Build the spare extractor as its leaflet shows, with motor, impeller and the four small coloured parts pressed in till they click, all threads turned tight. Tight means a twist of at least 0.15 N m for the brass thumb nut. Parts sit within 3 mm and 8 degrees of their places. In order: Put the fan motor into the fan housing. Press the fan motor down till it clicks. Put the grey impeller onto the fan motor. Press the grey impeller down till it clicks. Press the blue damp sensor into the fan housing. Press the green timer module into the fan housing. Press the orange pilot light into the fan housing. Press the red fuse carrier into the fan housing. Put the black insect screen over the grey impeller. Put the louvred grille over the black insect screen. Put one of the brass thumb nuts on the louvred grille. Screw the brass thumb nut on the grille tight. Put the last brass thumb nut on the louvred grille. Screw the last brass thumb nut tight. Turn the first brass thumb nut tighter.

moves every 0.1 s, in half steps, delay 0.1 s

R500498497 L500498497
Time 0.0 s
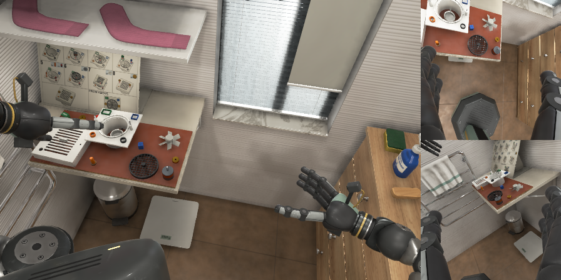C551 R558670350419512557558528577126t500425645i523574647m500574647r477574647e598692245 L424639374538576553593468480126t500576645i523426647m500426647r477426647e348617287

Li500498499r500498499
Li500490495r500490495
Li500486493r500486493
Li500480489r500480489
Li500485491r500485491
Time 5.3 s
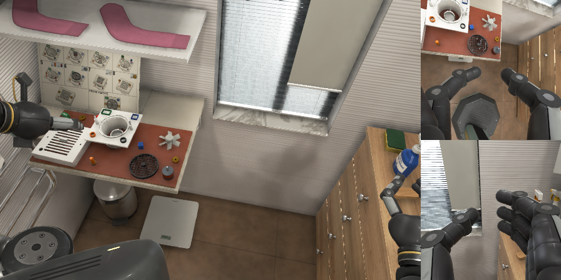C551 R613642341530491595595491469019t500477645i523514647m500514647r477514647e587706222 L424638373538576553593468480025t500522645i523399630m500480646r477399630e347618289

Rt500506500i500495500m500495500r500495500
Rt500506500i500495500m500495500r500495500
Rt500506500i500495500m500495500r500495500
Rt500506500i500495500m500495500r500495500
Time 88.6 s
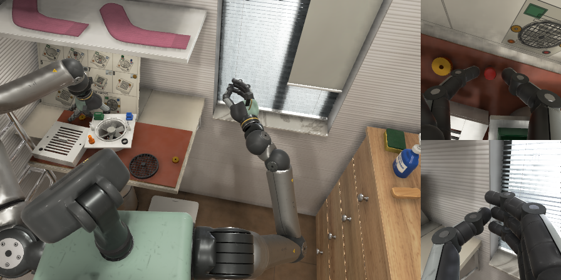C551 R526679457472491595596492528000t500492644i523502646m500507647r477502646e571743344 L397728467501597524600498502028t500523645i523397629m500478647r477399631e359642385

Rm500496498 L500498497
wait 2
Rm500496499 Lt500497500m500504500r500498498
Lt500495500m500506500
hold
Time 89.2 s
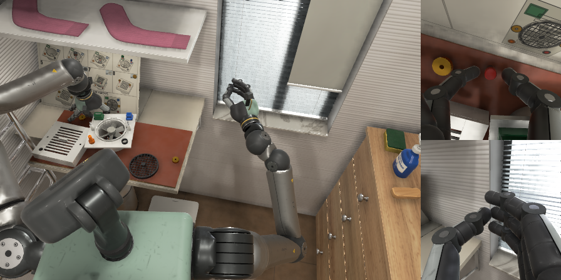C551 R526679457472491595596492528000t500492644i523502646m500506647r477502646e571743344 L397727467501597524600498502027t500523645i523397629m500479647r477399631e359642385

Lt500495500m500506500
Lt500495500m500506500
Lt500495500m500506500
Lt500498500m500503499
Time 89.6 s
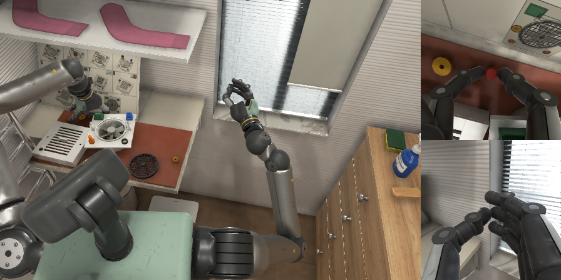C551 R526679457472491595596492528000t500492644i523502646m500506647r477502646e571743344 L397727467501597524600498502015t500517645i523397629m500485647r477400631e359642385

Lt500495498i500501501m500509496r500499499
Lt500490496i500504503m500517492r500502501
Lt500485493i500506505m500523488r500505504
L496492498i500506505m500522489r500506505
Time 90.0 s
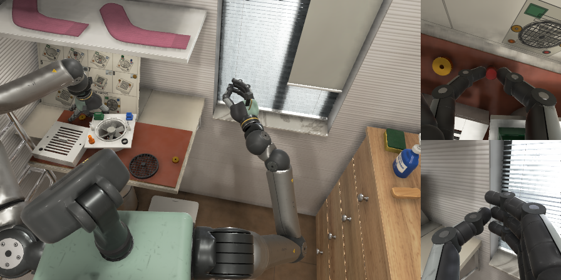C551 R526679457472491595596492528000t500492644i523502646m500506647r477502646e571743344 L397727467501597524600498502011t500516645i523399630m500487647r477401632e359642385

L490482498500502500500i500506505m500522490r500505504
L475476497500506500500i500506505r500504502
L452478498498510501500i500507505r500503502
L444484494497512500500
